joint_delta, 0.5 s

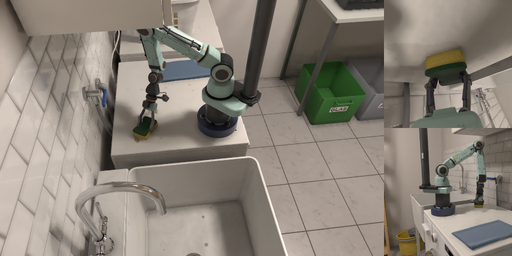R joints 56 53 -23 133 -53 -7 -86, 214 -211 325, 56 12 -82, -20 98 1, 45. Camera 700 427 1215, -51 -41 -76, -62 78 0

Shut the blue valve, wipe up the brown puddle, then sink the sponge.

R485514517367520553616498
